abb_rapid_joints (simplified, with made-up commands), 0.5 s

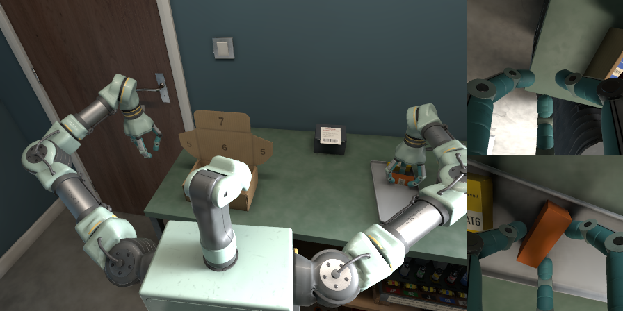R joints 112 58 -112 65 -115 112 -16, 530 -516 849, 0 0 -100, -96 28 0, 46, tips 0 -31 147, 27 16 146, -27 16 147. L joints 127 56 -101 95 -115 130 -54, 464 344 995, 7 -4 -100, 67 -74 8, 26, tips 0 21 146, 18 -11 147, -18 -10 147. Torso joints 174. Base. Camera -300 -118 1580, 78 17 -61, 15 -99 -9
T_ROB_R: MoveAbsJ [112.3,57.7,-112.4,64.7,-114.7,112.3,-15.6], v10, fine, tool0;
T_ROB_R: g_MoveTo 46.3;
T_ROB_R: Set_thumb [0.0,-30.7,146.6];
T_ROB_R: Set_index [26.9,15.6,146.5];
T_ROB_R: Set_middle [-27.5,15.9,146.5];
T_ROB_L: MoveAbsJ [127.4,55.8,-101.0,94.6,-115.1,129.7,-54.4], v10, fine, tool0;
T_ROB_L: g_MoveTo 25.8;
T_ROB_L: Set_thumb [0.0,21.0,146.4];
T_ROB_L: Set_index [18.1,-10.8,146.7];
T_ROB_L: Set_middle [-17.8,-10.4,146.6];
Set_torso [173.9];
Set_base [0.0,0.0,0.0];

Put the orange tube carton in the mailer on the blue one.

T_ROB_R: g_MoveTo 32.8;
T_ROB_R: Set_thumb [0.0,-26.7,146.3];
T_ROB_R: Set_index [21.9,12.5,146.7];
T_ROB_R: Set_middle [-20.0,11.1,146.7];
T_ROB_L: g_MoveTo 25.6;
T_ROB_L: Set_thumb [0.0,20.5,146.4];
T_ROB_L: Set_index [17.7,-10.4,146.7];
T_ROB_L: Set_middle [-17.7,-10.2,146.5];
Set_base [0.1,-0.1,0.0];
